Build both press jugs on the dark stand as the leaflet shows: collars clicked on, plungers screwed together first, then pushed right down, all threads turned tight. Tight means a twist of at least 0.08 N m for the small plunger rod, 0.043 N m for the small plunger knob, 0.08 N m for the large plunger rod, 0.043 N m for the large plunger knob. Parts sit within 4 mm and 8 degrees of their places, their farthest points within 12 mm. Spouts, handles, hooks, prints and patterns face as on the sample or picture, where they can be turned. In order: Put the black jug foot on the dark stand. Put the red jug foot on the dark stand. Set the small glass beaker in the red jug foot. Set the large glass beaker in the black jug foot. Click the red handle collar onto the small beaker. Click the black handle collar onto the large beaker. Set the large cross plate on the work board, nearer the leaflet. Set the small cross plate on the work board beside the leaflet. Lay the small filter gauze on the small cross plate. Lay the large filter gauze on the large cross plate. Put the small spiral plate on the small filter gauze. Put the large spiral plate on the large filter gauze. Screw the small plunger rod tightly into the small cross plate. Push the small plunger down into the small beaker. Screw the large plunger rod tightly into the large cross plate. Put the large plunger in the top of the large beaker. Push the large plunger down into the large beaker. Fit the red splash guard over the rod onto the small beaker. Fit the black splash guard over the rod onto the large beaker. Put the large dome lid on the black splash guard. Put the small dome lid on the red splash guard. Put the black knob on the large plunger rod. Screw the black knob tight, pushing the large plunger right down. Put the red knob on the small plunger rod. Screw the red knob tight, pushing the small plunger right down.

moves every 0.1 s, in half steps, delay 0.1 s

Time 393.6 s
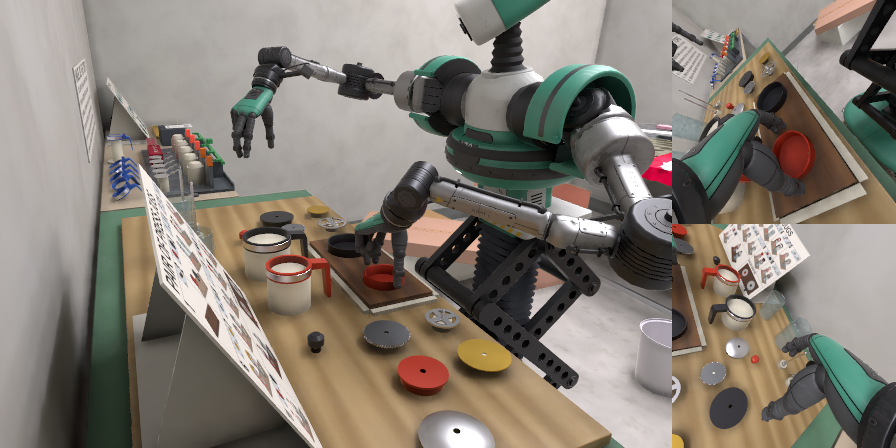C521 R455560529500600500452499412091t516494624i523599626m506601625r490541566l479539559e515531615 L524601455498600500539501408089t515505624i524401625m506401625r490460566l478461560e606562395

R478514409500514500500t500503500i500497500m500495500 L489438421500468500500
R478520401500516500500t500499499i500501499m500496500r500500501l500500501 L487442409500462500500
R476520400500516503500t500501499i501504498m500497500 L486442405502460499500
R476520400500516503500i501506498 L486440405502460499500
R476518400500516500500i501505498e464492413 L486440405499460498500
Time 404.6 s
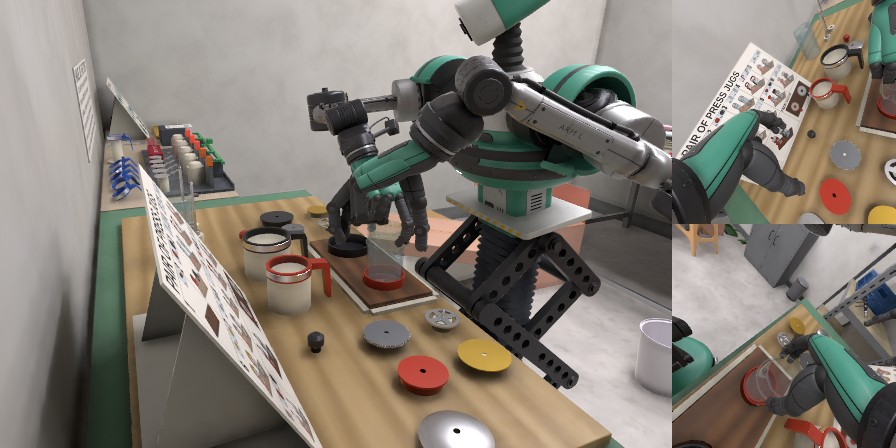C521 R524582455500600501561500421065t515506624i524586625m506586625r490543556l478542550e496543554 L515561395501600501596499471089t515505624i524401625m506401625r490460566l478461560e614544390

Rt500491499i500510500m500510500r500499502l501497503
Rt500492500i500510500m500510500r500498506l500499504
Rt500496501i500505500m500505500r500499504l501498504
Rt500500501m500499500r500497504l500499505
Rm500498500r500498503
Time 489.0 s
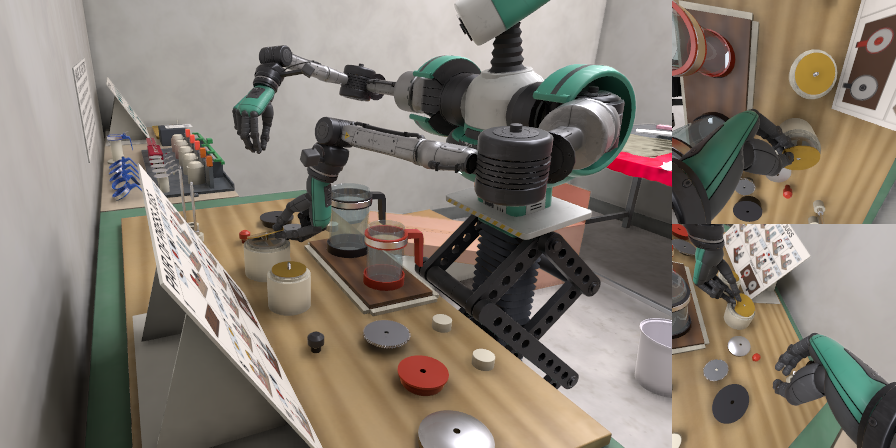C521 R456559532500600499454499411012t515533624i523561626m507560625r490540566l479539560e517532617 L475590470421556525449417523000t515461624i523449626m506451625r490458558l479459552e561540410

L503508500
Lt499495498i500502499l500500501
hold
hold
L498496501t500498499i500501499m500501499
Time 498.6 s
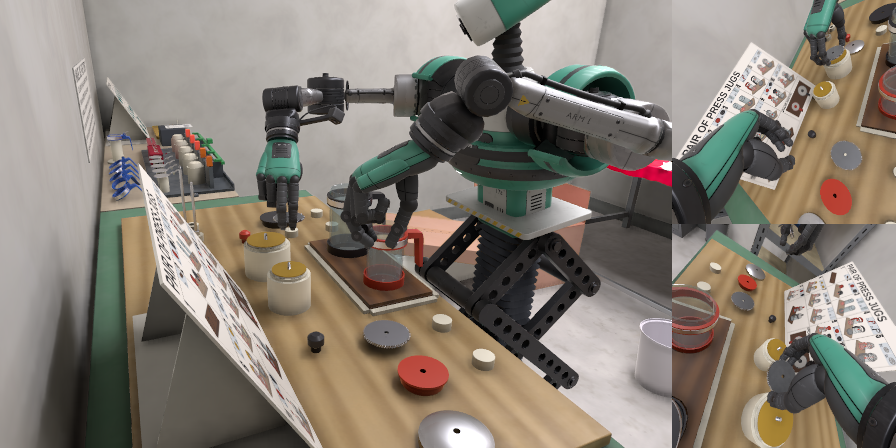C521 R480577457500600501503501400052t516514625i521580626m504581626r490540566l479539560e495535565 L515561394501600500596500471012t515467624i524440625m506439625r490459566l478461559e618533389

R505530412498486501500e514516408
R505528434498490501500
R502518456498494501500
R499510480498496501500
hold
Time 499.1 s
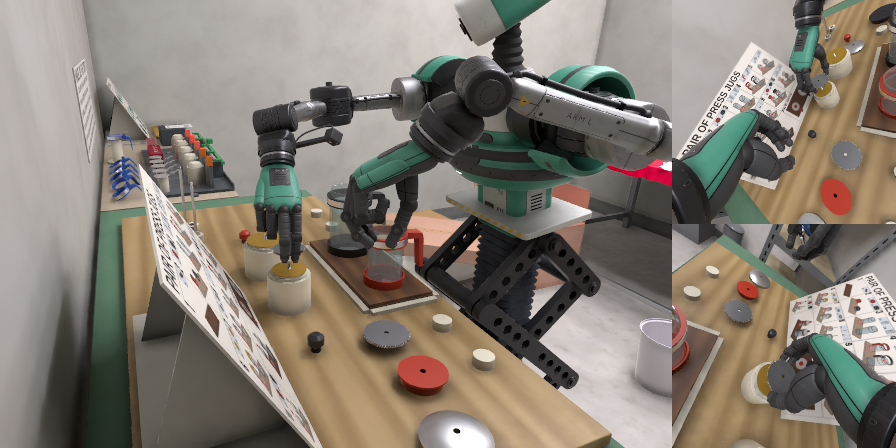C521 R481583439500600501513500401052t516514625i521580626m504581626r490540566l479539560e498538543 L515561394500600500596500471012t515467624i524440625m506439625r490459566l478461559e618533389

hold
hold
R498512501503500500500
R498524501506500501500
R501528502506500501500
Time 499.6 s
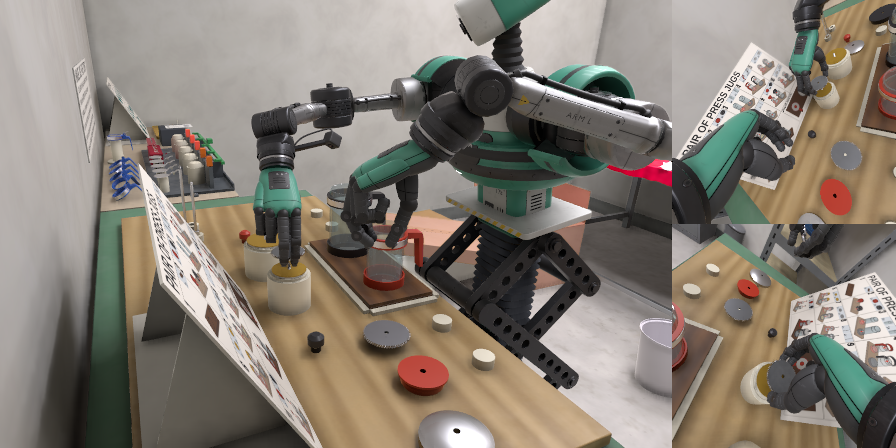C521 R481585439500600501514501401052t516514625i521580626m504581626r490540566l479539560e499539542 L515561394500600500596500471012t515467624i524440625m506439625r490459566l478461559e618533389

R501524502
R501520502
R500516500
R500510500
hold
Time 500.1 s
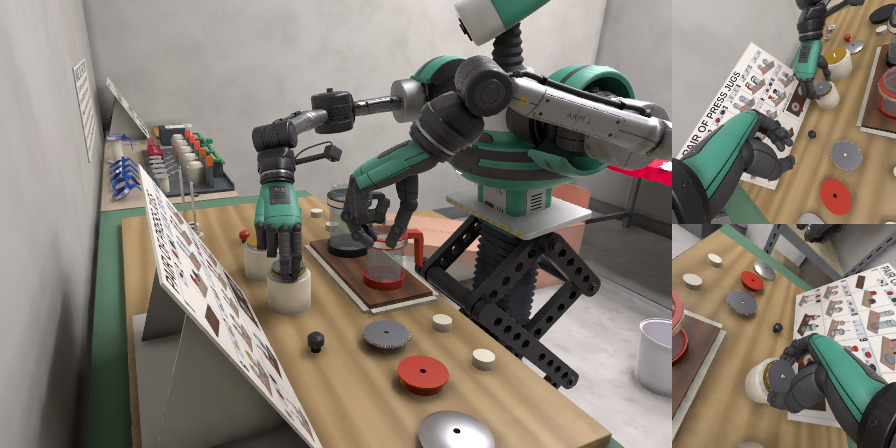C521 R481590439500600503514503401052t516514625i521580626m504581626r490540566l479539560e499542541 L515561394500600500596500471012t515467624i524440625m506439625r490459566l478461559e618533389

hold
Rt499501500i500499500m500498500
Rt499500500m500499500
Rt500499500i500501500m500501500
hold
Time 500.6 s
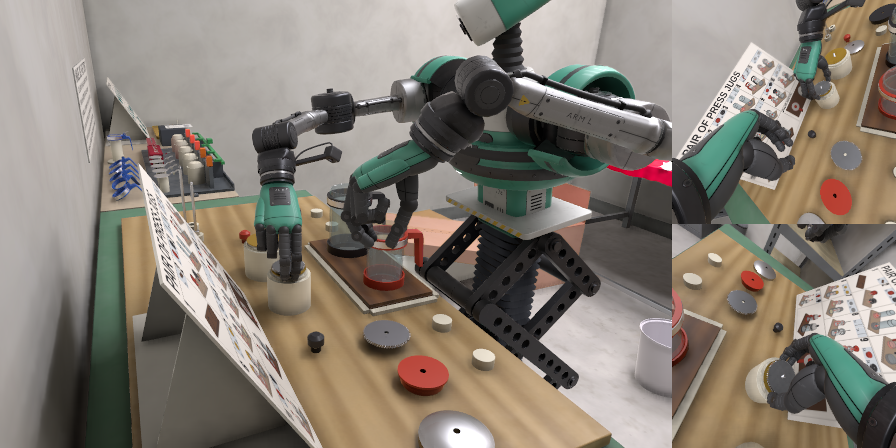C521 R481590439500600503514503401053t516512625i521581626m504581626r490540566l479539560e499542541 L515561394500600500596500471012t515467624i524440625m506439625r490459566l478461559e618533389

Rt500499500i500502500m500502500
Rt500498500i500503500m500503500
Rt500493500i500506500m500506500
Rt500493500i501507500m501506500
Ri502504499m502504499
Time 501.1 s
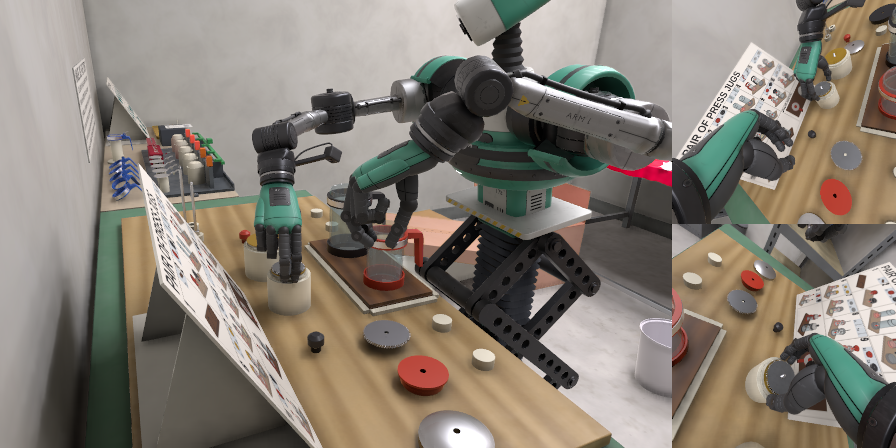C521 R481591439500600503514503401063t516508625i521586626m504586626r490540566l479539560e499542541 L515561394500600500596500471012t515467624i524440625m506439625r490459566l478461559e618533389

Rt499498499
hold
hold
hold
R500482500 L502516506500498500500t500502500i500498500m500498500
R498466504 L507534515500496500500t500508500i500493500m500493500
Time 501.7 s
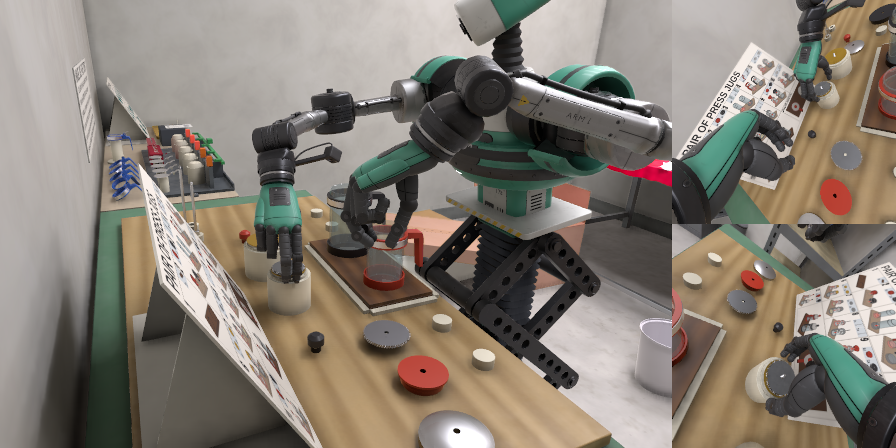C521 R481590439500600503514503401069t515505624i523589625m506589625r490540566l479539560e499542541 L515561394500600500596500471012t515467624i524440625m506439625r490459566l478461559e618533389

R494454524500504500500 L511560525500492500500t500513500i500487500m500487500
R490454547500510500500e483472551 L513580534500490500500t500516500i500484500m500484500
R481460574500514500500e480472576 L515594542500488500500t500518500i500482500m500483500
R476470593500516500500 L516598544500486500500t500518500i500482500m500483500
R474474600499518498500 L516596541500486500500t500518500i500482500m500482500
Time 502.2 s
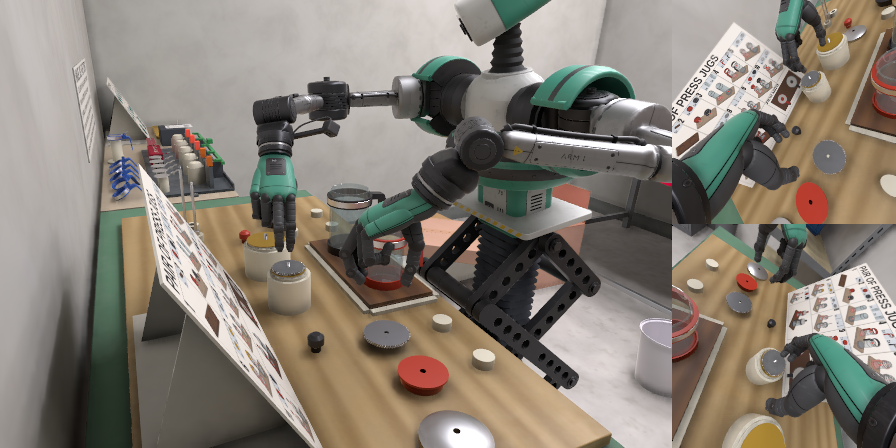C521 R477580451499600503506503400069t515505624i523589625m506589625r490540566l479539560e496536551 L518581403501600501598499479053t515487625i524419625m506419625r490459566l478461559e624535390

R474474600499518498500 L516590538500490500500t500513500m500487500
R474474600502518499500e504486593 L512568529500492500500
R474474600502518499500e512484592 L508546519500494500500i500498500
R474474600500518500500e518488590 L503522510t500501500
R474476600500520500500e522492586
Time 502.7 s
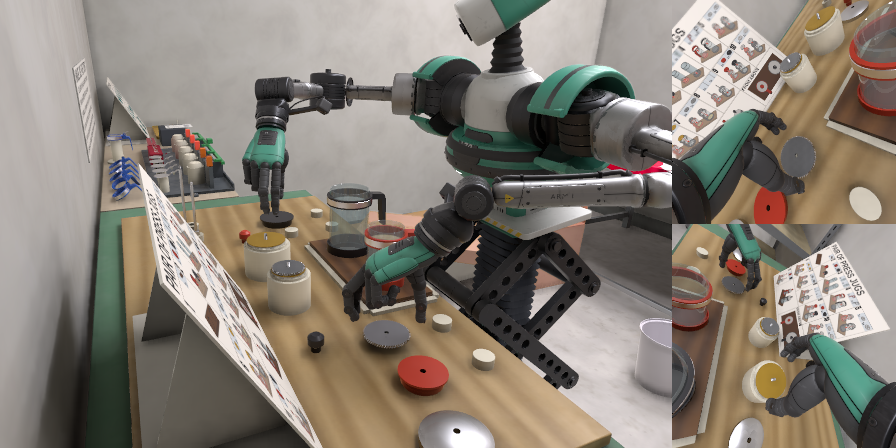C521 R471573477500600502489502401069t515505624i523589625m506589625r490540566l479539560e496533577 L521600411501600501599499487084t515503625i524404625m506404625r490459566l478461559e627538391

R471474600500520500500e528494583
R473476598499518498500e533496580
R473474598499518498500e536496574
R474476600500518500500e538496567
R474474600500518500500e542496566
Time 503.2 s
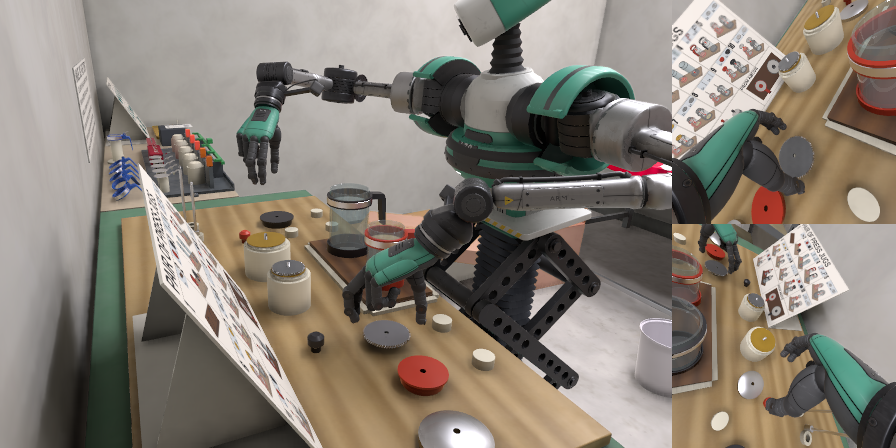C521 R463566504500600500471500404069t515505624i523589625m506589625r490540566l479539560e504532600 L521600411501600501599499487085t515503625i524403625m506404625r490459566l478461559e627538391

R474474600500518500500e542492556
R476478593500518500500e542496551
R478476583500518500500e537498542
R483486564500512500500
R488490542500508500500
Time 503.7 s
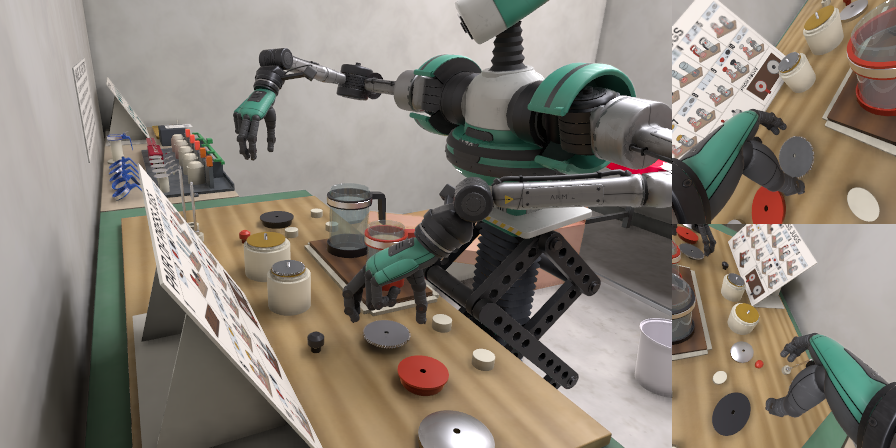C521 R457560528500600499456499410069t515505624i523589625m506589625r490540566l479539560e515531615 L521600411501600501599499487085t515503625i524403626m506404625r490459566l478461559e627537391

R494494521
R498496507
hold
hold
L500516500
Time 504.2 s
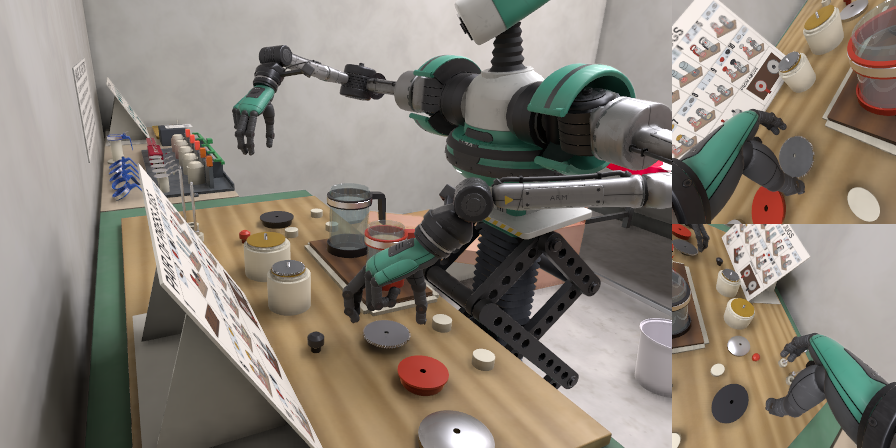C521 R456559532500600499454499411069t515505624i523589625m506589625r490540566l479539560e518531617 L521600411501600501599499487085t515503625i524403626m506404625r490459566l478461559e627538391

L500532500
L500536500
L500532500
L500518500
hold
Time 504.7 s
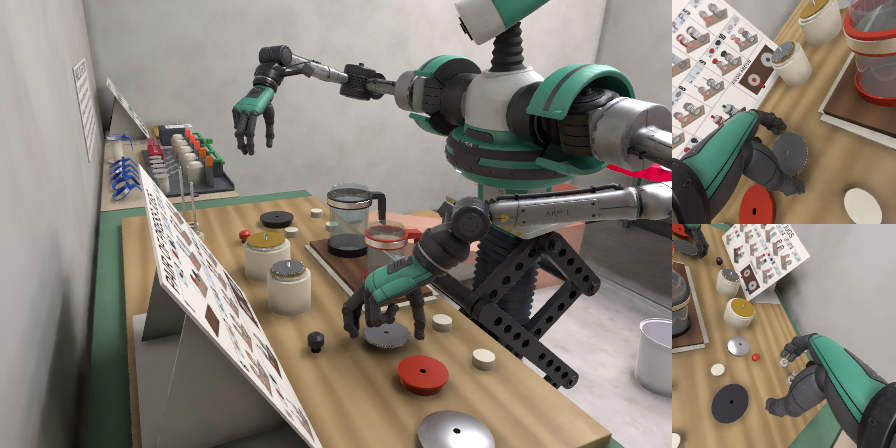C521 R456559532500600499454499411069t515505624i523589625m506589625r490540566l479539560e518531617 L521607411501600501599499487085t515503625i524403626m506403625r490459566l478461559e626539391

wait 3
Lt501497500i498504501m498505500
hold
Lt501497500i498503500
Lt501496500m499504500
Lt501496500m500504500
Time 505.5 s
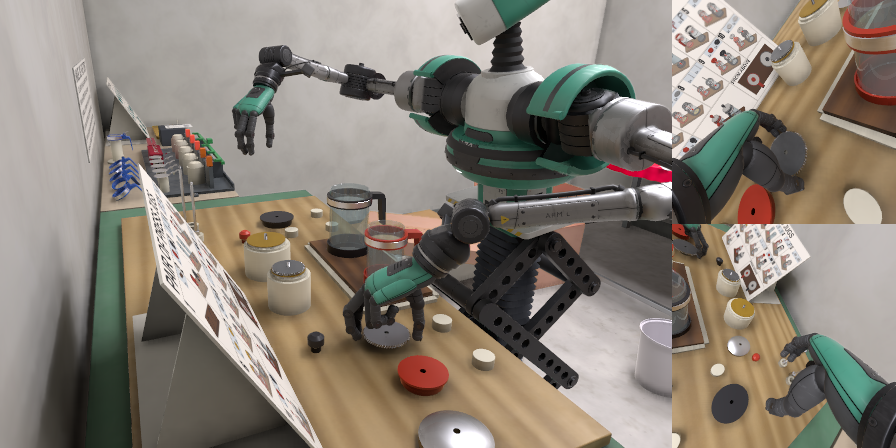C521 R456559532500600499454499411069t515505624i523589625m506589625r490540566l479539560e517531617 L521607411501600501599499487077t516500625i522407626m504408625r490459566l478461559e626539391

Lt501496500i500502500m500504500
Lt500496500
Lm500503500
Lt500496500i500502500m500504500
hold
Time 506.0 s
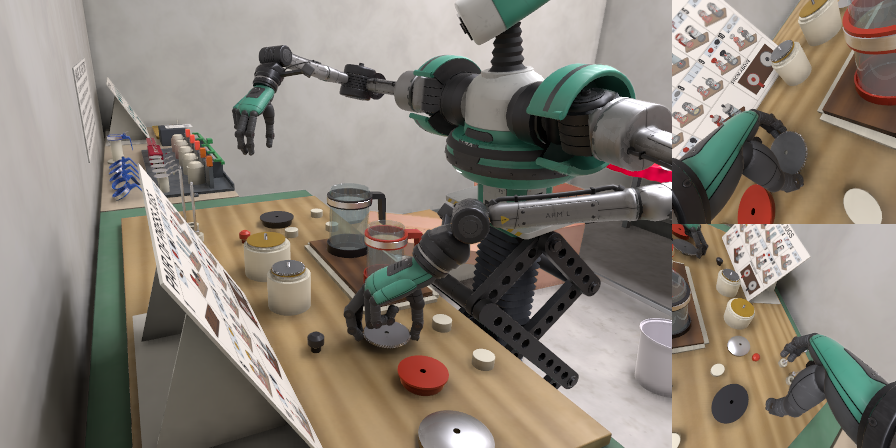C521 R456559532500600499454499411069t515505624i523589625m506589625r490540566l479539560e517531617 L521607411501600501599499487070t516496625i521409626m504411625r490459566l478461559e626539391

Lt500496500m500504500
Lt499495500i500501500
L500498500
L500484500
L500464503
L490442513
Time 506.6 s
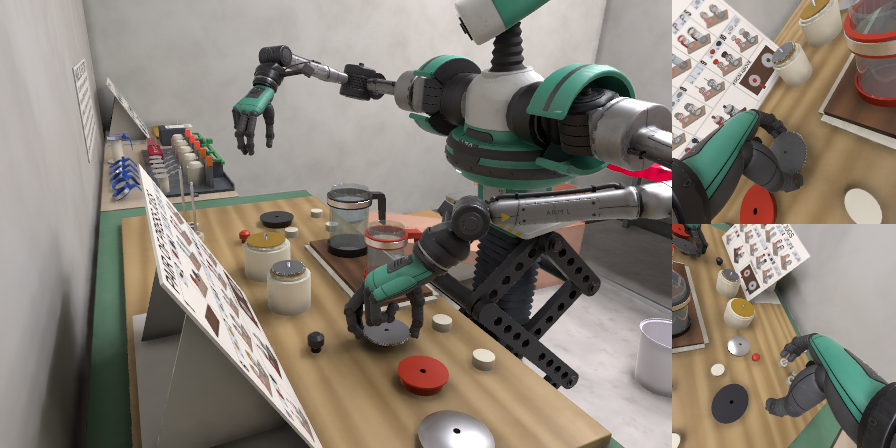C521 R456559532500600499454499411069t515505624i523589625m506589625r490540566l479539560e517531617 L521604411501600501599499487069t516495624i521410626m504412626r490459566l478461559e626539391

L478428526
L463420544
L454420554
L448426559e430494494
L443434563e421490496
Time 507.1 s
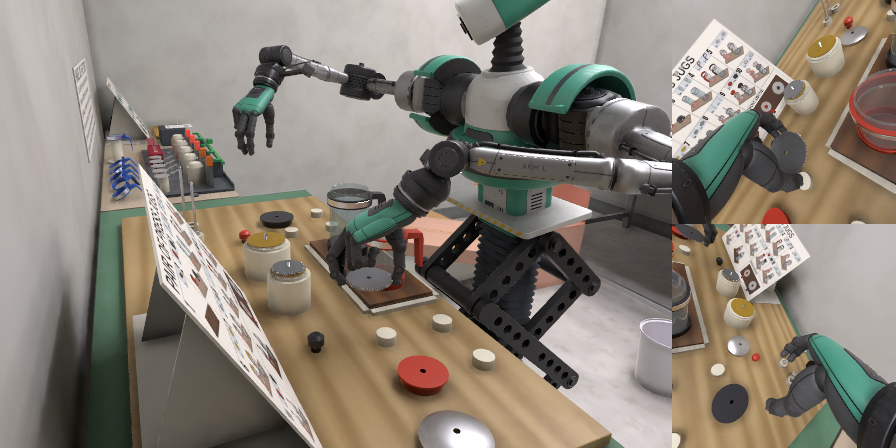C521 R456559532500600499454499411069t515505624i523589625m506589625r490540566l479539560e517531617 L513586421501600501599499487069t516495624i521410626m504412626r490459566l478461559e619538390

L437454571
L432476578501498502500
L427488582
L429496583
L429500583
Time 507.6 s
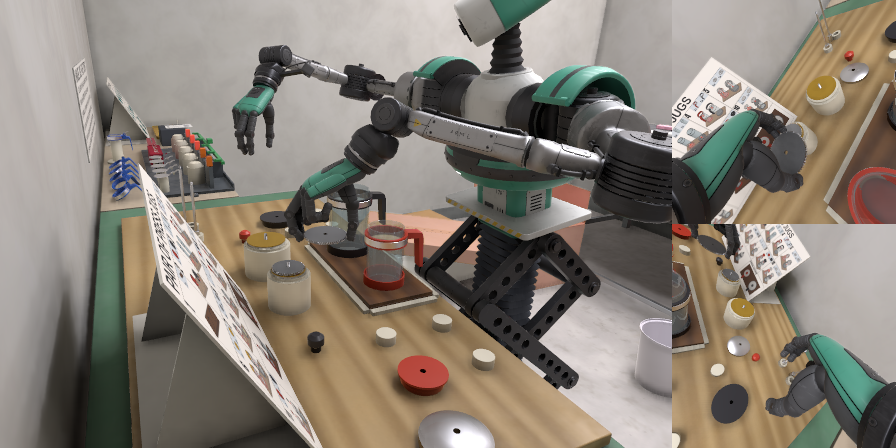C521 R456559532500600499454499411069t515505624i523589625m506589625r490540566l479539560e517532617 L495577441501600501599499488069t516495624i521410626m504412626r490459566l478461559e594538391

L430502582498500501500e405498543
L429508580e410498549
L430516579e416504555
L435528575e424510556
L440530568
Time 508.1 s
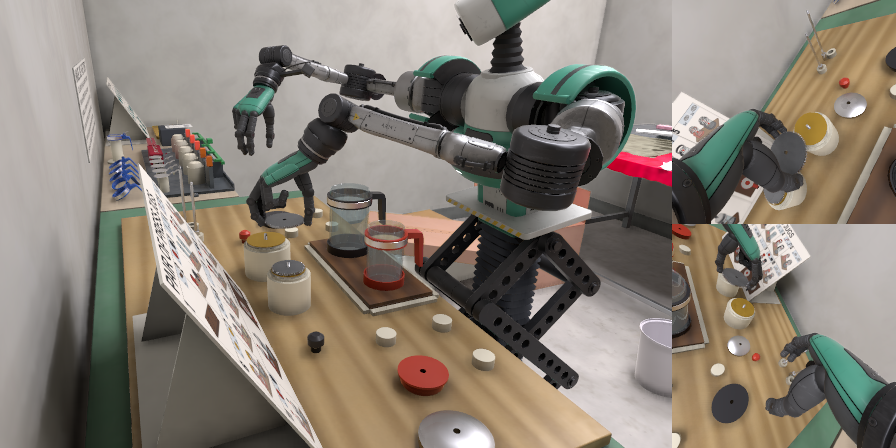C521 R456559532500600499454499411069t515505624i523589625m506589625r490540566l479539560e517531617 L476580462501600500599499488069t516495624i521410626m504412626r490459566l478461559e568539404

L454524551501500502500
L470516533
L486510514
hold
hold
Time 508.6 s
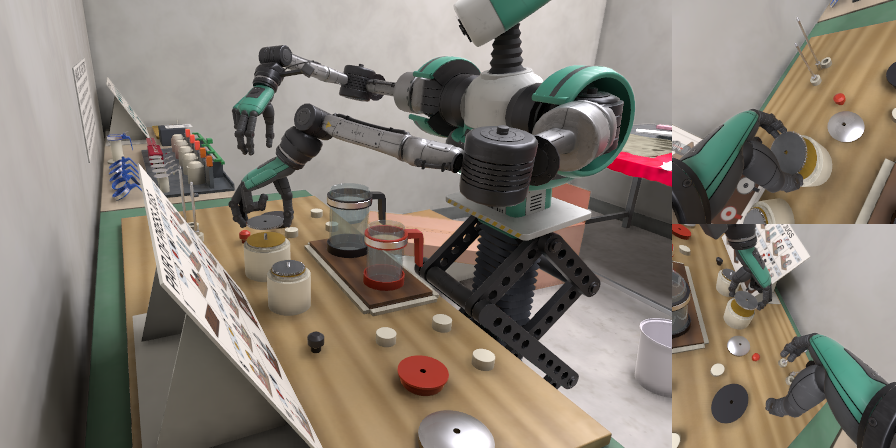C521 R456559532500600499454499411069t515505624i523589625m506589625r490540566l479539560e517532617 L467585472500600500599500488069t516495624i521410626m504412626r490459566l478461559e557541414

L502498499
hold
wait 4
L500510500
L500522500500500497500
L500528500
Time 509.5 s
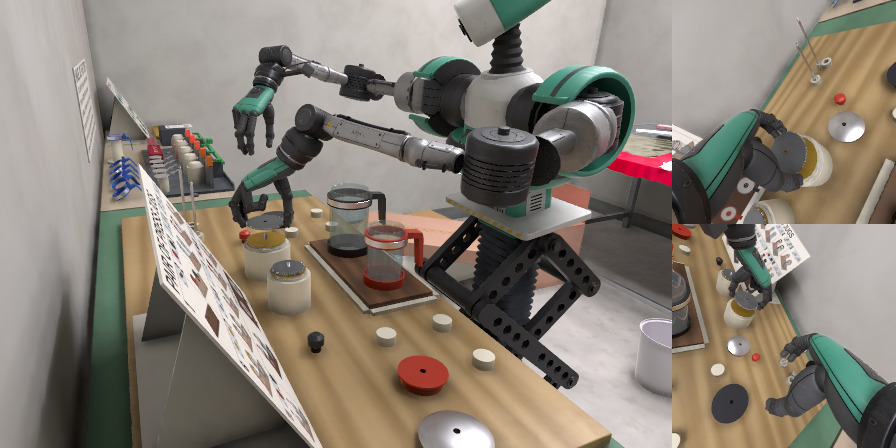C521 R456559532500600499454499411069t515505624i523589625m506589625r490540566l479539560e517532617 L467586472500600500599500488069t516495624i521410626m504412626r490459566l478461559e557542414

L500526500
L502522499
L502516499
L500508500
hold
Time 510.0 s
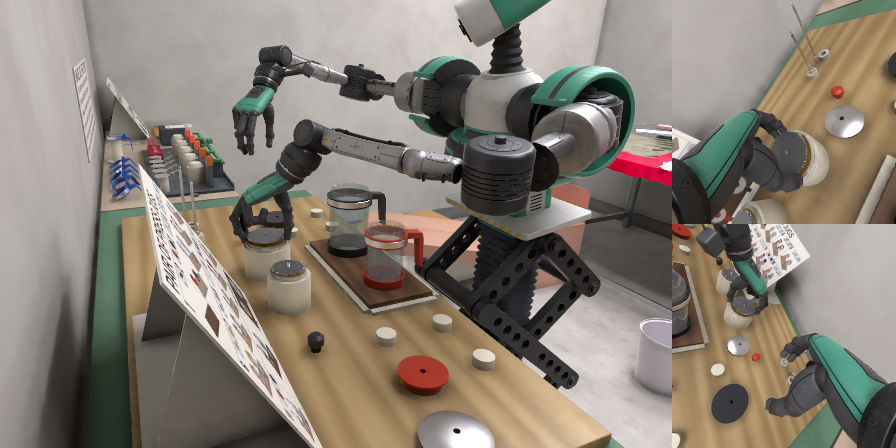C521 R456559532500600499454499411069t515505624i523589625m506589625r490540566l479539560e517532617 L467592472501600501599499488069t516495624i521410626m504412626r490459566l478461559e557545414

hold
hold
Lt500499500m500501500
Lt501500500m500501500
Lt500501500i500499500m500499500
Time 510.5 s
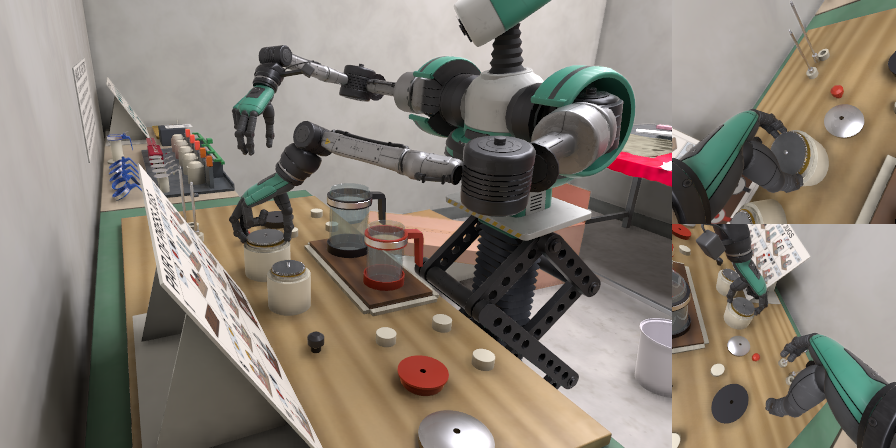C521 R456559532500600499454499411069t515505624i523589625m506589625r490540566l479539560e517532617 L467593472501600501599499488070t516496624i521410626m504412626r490459566l478461559e557545414

Lt500501500i500498500m500498500
Lt500502500i500497500m500497500
Lt500503500i500496500m500497500
Lt499506500i501494500m501494500
Li501496500m502495500
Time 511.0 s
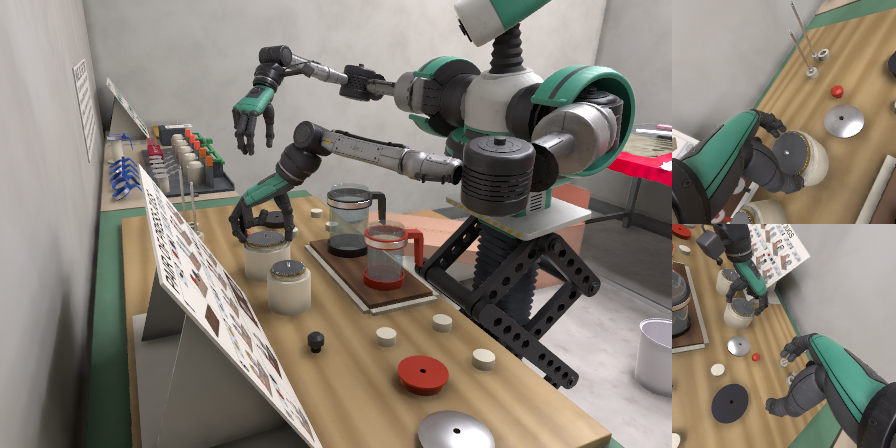C521 R456559532500600499454499411069t515505624i523589625m506589625r490540566l479539560e517532617 L467593472501600501599499488076t516499624i522406626m504408626r490459566l478461559e557545414

Li502498500
hold
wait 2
Rt500498501i499503501m500493499
Rt500493501i497509501m499478490
Rt500487500i494514500m499459469
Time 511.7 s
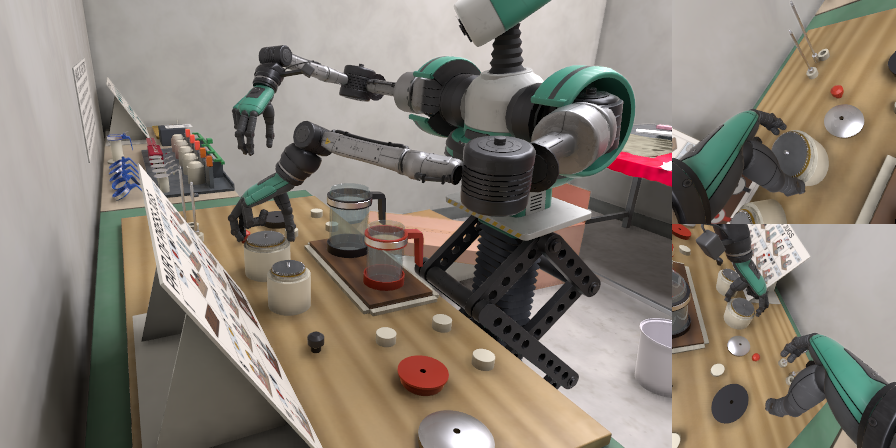C521 R456559532500600499454499411069t515503625i523591626m506585624r490540566l479539560e517532617 L467593472501600501599499488085t516503624i524403626m506404626r490459566l478461559e557545414

Rt500486498i493513498m500464455
Rm501480463
Rm501495480
Rm501499493
hold
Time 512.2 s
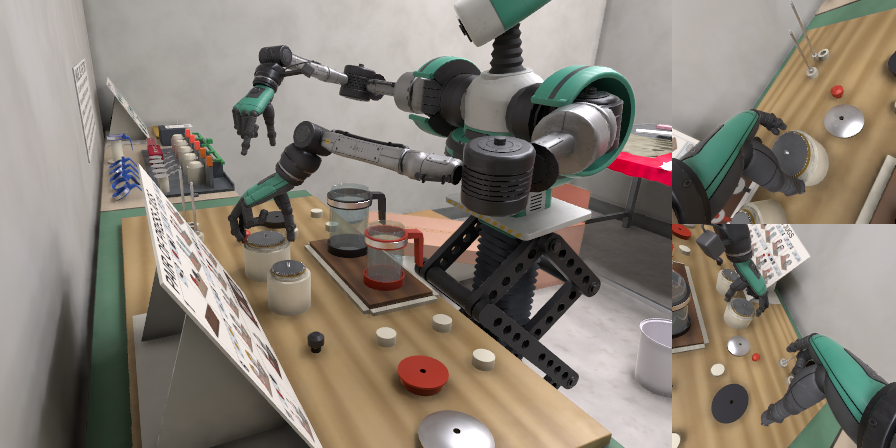C521 R456559532500600499454499411072t515488623i515606624m506544576r490540566l479539560e517532617 L467593472501600501599499488085t516503624i524403626m506404626r490459566l478461559e557545414

hold
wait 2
R496502498497510497500t500505501i500494502 L501482502
R489506496491524492500t500511502i500488502 L505464496
R481510493486538486500t500515501i499485500 L516452476500502500500e516474479
R475514489482550484500t500513496i500488496 L530452452500504500500e535472461
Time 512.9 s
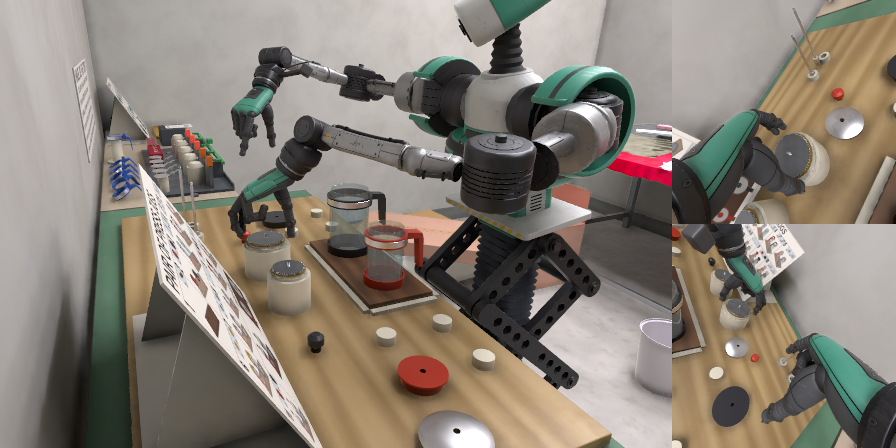C521 R455560532502600496447498415064t515493624i515600626m506543574r490540566l479539560e517532617 L467589472501600501599499488085t516503624i524403626m506404626r490459566l478461559e557543414

R473514483479558481500t500510492i500490490 L545458429500504500500
R473516483476562481500t500511485i501489483 L555468413500506500500
R472516485475564482500t501510486i501490487e501498502 L558472407500506500500
R471516487473564483500t501512490i501490492 L558474407499506498500
R473514489471564487500t501512495i501490498 L556472408499506498500
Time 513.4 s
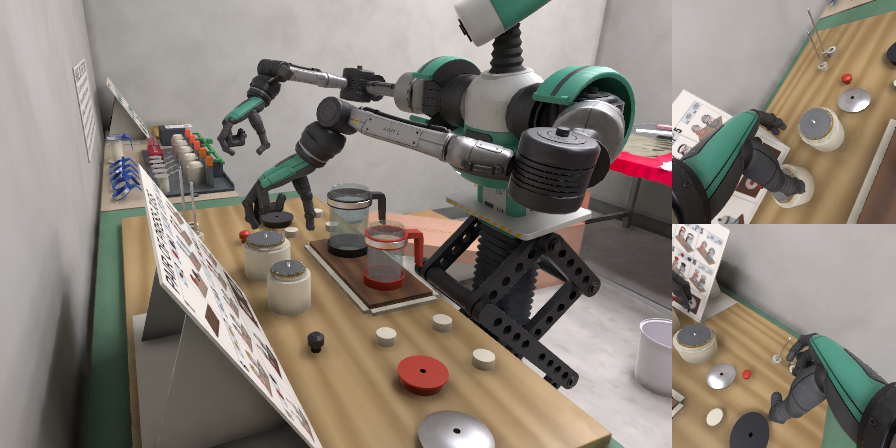C521 R448564527511595472411497454032t516514611i516578609m506543574r490540566l479539560e517533617 L479579453501600500599500484085t516503624i524403626m506404626r490459566l478461559e573539400

R477518488470564492500t501509498i501495499 L556472408502506499500
R478518487469564497500t501502499i501495500 L556472408502508499500e584488469
R479518484469564500500t500499500i500497500 L558472407500508500500e583486475
R480518483470564504500t500499500 L558470407500506500500e578488481
R479520484471564509500t500503500 L558472407499506498500e575492487
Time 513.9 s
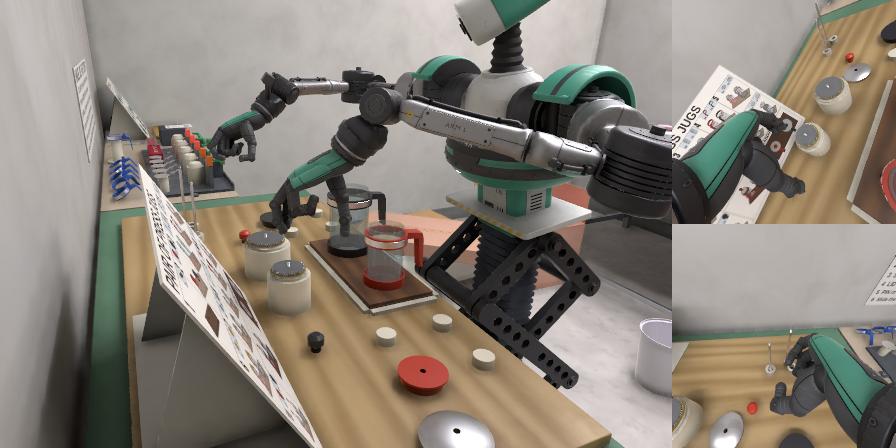C521 R440568523493583445401499511017t517524606i517568608m506543574r490540566l479539560e517534617 L494571429500600501597500478085t516503624i524403626m506404626r490459566l478461559e595537391

R477516482470564514500 L555472407499506498500
R479518481473564517500t501503499i501496499m500500499r500500499l500501499 L555474410500506500500
R479518478474564522500t500501500i500499500m499500500r500501500 L555474413502506499500
R478518477476564525500t500502499i500497499m500500499r500500499 L550474419
R479518475478562524500t500500501i500502501m500500501r500500501 L538480437500504500500
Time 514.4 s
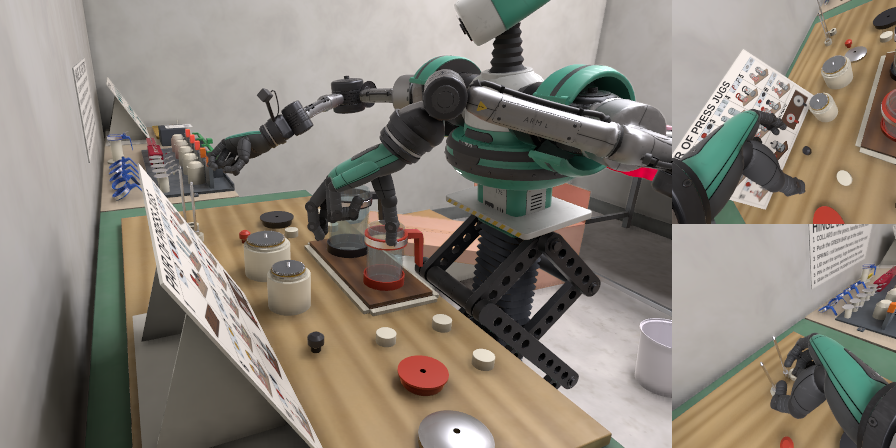C521 R433572518449564442423497564012t517527606i518565607m506543574r490540566l479539559e509541607 L509564404500600501596500472085t516503624i524403626m506404626r490459566l478461559e613535389

R479516478480558522500l500499501 L525488458
R484512484483546517500e476550424 L512494480
R491508489489532512500e489548444
R496506495494516505500r500500499e497530469
hold
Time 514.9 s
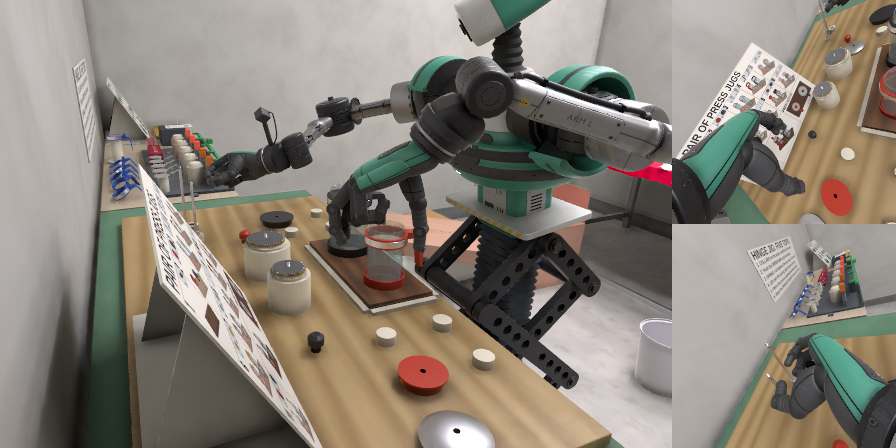C521 R428576514418544464460500591013t517527607i518567608m506543575r490540567l479539560e501553587 L515561394500600501596500471085t516503624i524403626m506404626r490459566l478461559e618534389

hold
hold
R500500500
hold
hold
L500500500
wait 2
R489504496
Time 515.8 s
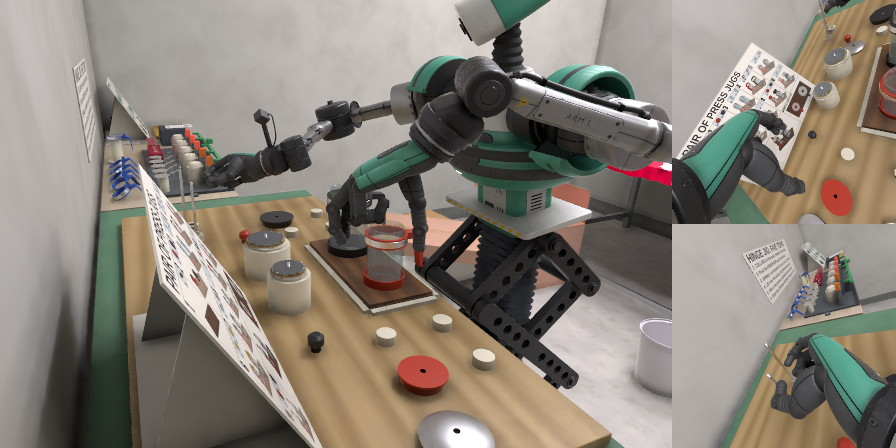C521 R427576514417543465461501592013t517527607i518567608m506543575r490540566l479539560e501554586 L515561394500600501596500471085t516503624i524403626m506404626r490459566l478461559e618534389

R478510492e500514484
R471514487e500524479
R468516487e502528475
R473516489e502524477
R481510493e502516483
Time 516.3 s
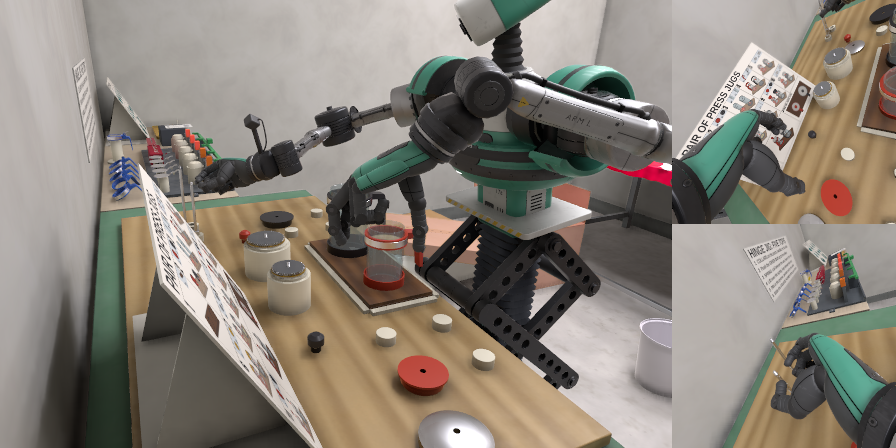C521 R422579511417543465461501592013t517527607i518567608m506543575r490540566l479539560e501558582 L515561394500600501596500471085t516503624i524403626m506404626r490459566l478461559e618534389

R490506498501502502500
hold
R500498500500500500500
hold
Rt500503500i500497500
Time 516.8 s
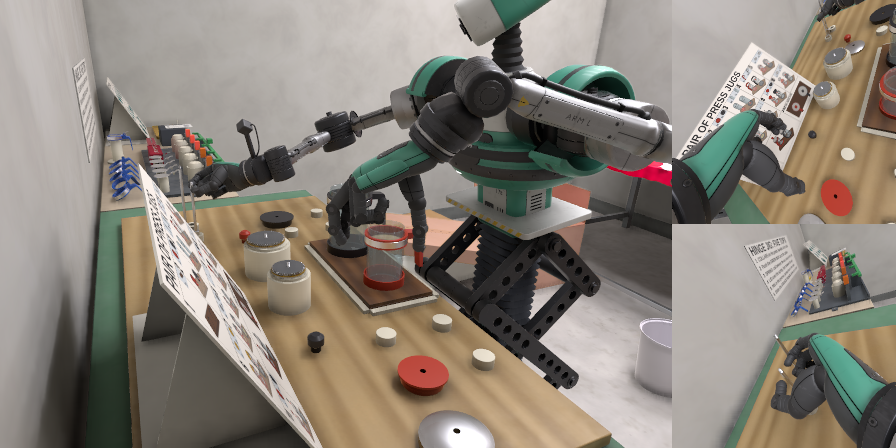C521 R419580510417543466462500593013t517527607i518567608m506543575r490540566l479539560e501560580 L515561394500600501596500471085t516503624i524403626m506404626r490459566l478461559e618534389

Rt500505500i500495500
Ri500495500
Ri500495500
Rt500502500i501495500
Ri501495500
